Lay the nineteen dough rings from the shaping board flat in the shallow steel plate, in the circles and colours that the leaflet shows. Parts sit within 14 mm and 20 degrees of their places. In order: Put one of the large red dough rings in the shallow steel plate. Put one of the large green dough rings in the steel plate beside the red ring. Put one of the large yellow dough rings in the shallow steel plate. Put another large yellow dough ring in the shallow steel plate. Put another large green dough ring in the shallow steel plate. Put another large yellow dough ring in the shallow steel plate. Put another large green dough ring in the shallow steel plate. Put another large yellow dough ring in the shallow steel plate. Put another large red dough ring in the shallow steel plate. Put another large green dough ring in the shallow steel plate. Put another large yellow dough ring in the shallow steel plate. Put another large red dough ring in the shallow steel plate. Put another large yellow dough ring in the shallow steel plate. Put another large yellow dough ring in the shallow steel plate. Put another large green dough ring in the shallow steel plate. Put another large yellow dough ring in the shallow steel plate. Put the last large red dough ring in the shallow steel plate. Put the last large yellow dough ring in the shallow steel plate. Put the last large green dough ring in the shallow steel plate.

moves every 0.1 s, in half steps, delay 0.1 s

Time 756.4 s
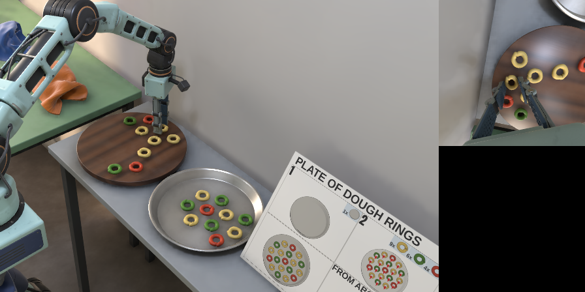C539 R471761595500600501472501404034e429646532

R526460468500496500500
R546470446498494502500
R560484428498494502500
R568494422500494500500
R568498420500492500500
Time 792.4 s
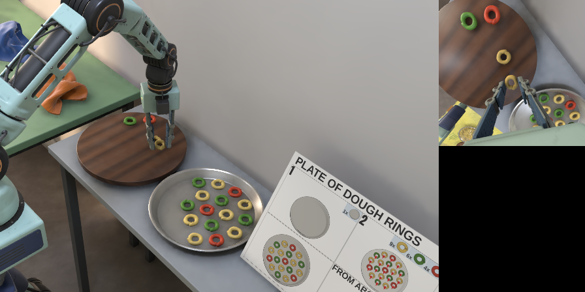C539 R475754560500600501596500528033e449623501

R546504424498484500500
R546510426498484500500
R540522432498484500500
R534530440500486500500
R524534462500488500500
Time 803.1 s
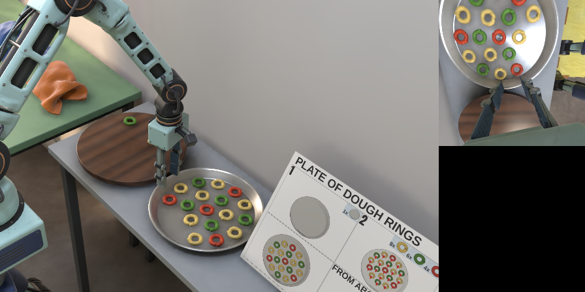C539 R480755536500600500450500414047e435616506

R473498596500496500500e480524540
R473500598500496500500e480528542
R471502598e482532542
R473504598502496498500
R478508586502496498500
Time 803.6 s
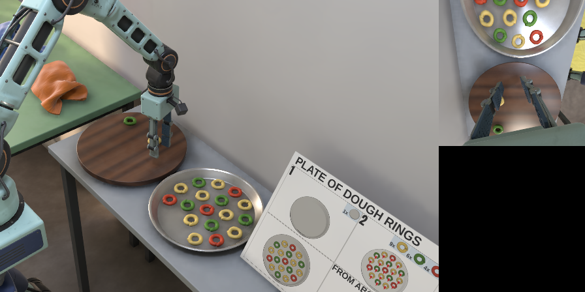C539 R472754563500600500452499412047e428623517

R480512574502496500500
R486518552
R492520530500498500500
R498512514
hold
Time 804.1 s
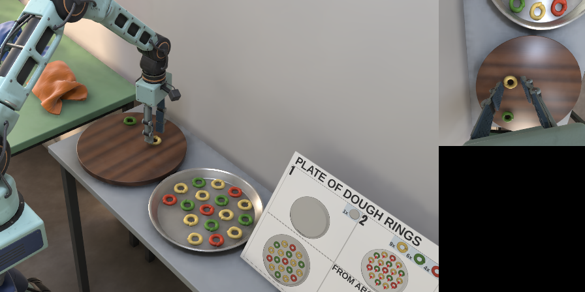C539 R467758580500600499455500411047e426632526

hold
hold
R500510500
R500520502502500500500
R500522502
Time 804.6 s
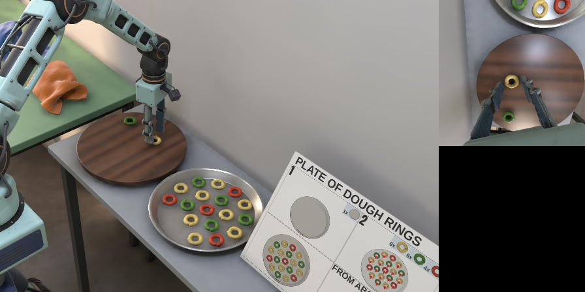C539 R467759580500600500455500411047e426634527

R500516500
R500512500
hold
hold
R500500500500500500484
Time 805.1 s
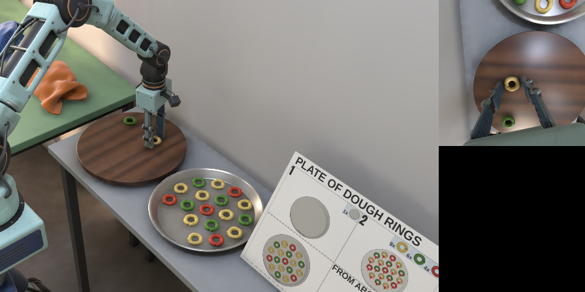C539 R467763580500600501455500411047e427635528

hold
hold
hold
hold
hold
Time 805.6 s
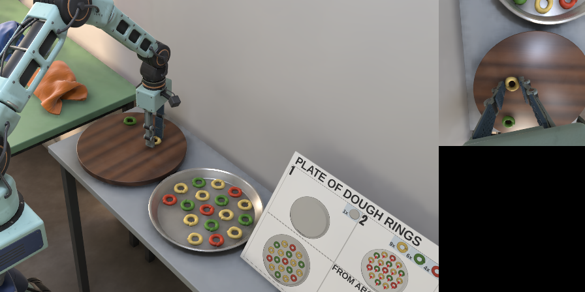C539 R467763580500600500455500411036e427635528

hold
R500490500
R502478498
R504464482500496500500
R508460460500492500500
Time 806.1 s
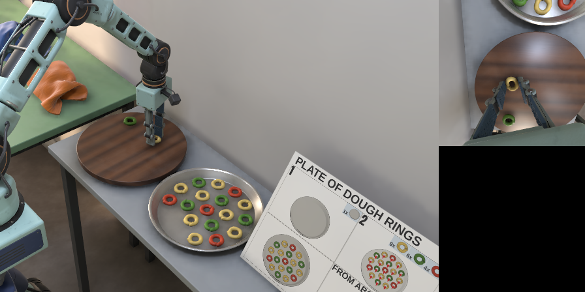C539 R468760580500600501455501411033e426634527

R514468432500488500500
R518482412498486500500
R519494402498484502500
R521498400500484502500
R523500398500484500500
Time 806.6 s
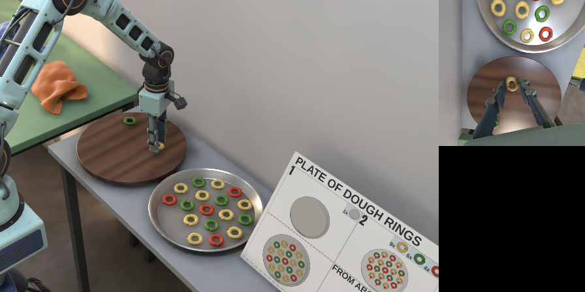C539 R472754559500600501467501405033e430619513

R521500402498484500500
R519500402498484500500
R521502400498484500500
R521506402498484502500
R521510404500484502500
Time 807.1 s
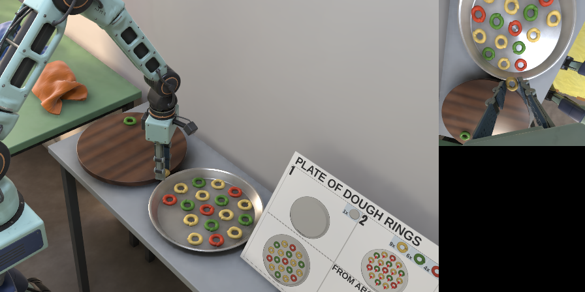C539 R478754534501600501481501402033e435613502

R518520414500486500500
R514530430498486500500
R508534458498486500500
R506530480500490500500
R502516494500494500500
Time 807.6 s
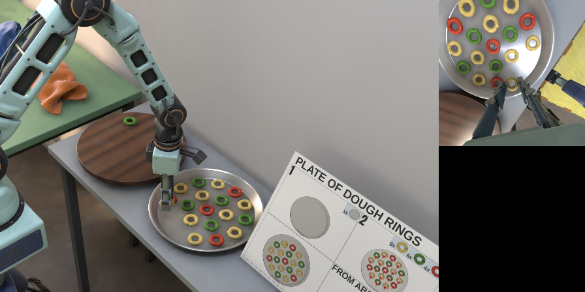C539 R482760513500600501495501400033e444614492

R500506498
hold
hold
R500514500
R500528500
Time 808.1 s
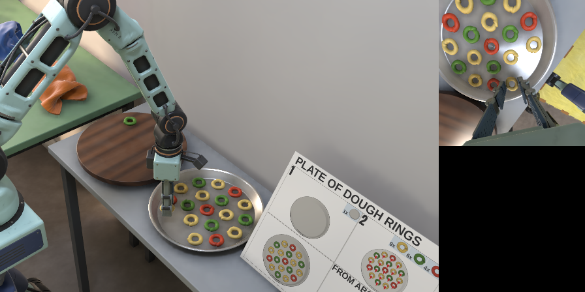C539 R483763513500600501498501400033e447616492

R500528500
R500520500
R500512500
R500506500500500500509
hold
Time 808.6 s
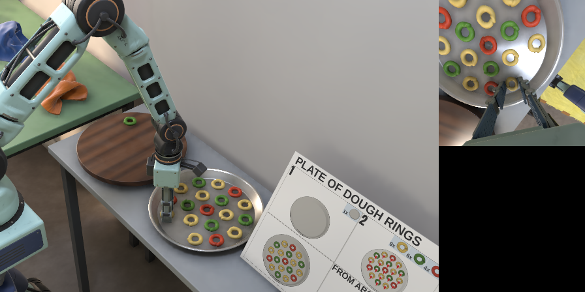C539 R483768512500600501498501400033e449619494

R500502500
hold
R500498500
R500490500
R498476502
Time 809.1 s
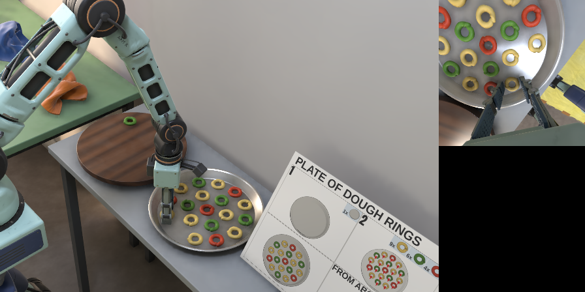C539 R483768512500600501498501400042e449619494

R496456508500496500500
R494444518500494500504
R482446548498492500500
R470456578498488500500
R461476598500486500500
